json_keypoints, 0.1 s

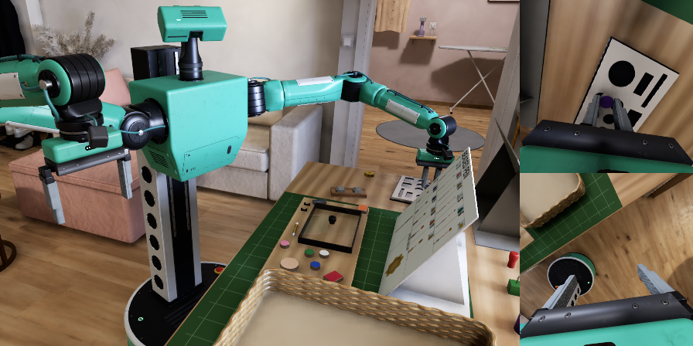R 445 -531 305, 0 0 -100, 0 -100 0, 110. L 658 535 42, -1 -1 -100, -87 -49 2, 25. Base. Camera 1054 -788 624, -61 68 -40, 74 67 1
{"right": {"points": [445.1, -531.2, 424.8, 444.9, -466.1, 304.9, 444.9, -596.1, 304.7]}, "left": {"points": [659.0, 536.5, 162.1, 638.1, 524.3, 42.5, 676.9, 546.0, 41.8]}, "base": [0.0, 0.0, 0.000]}

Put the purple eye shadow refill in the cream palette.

{"right": {"points": [444.9, -531.2, 424.9, 444.8, -466.1, 304.9, 444.8, -596.1, 304.8]}, "left": {"points": [663.6, 546.7, 155.0, 645.3, 536.4, 35.2, 679.5, 555.5, 34.8]}, "base": [0.2, 0.1, 0.000]}
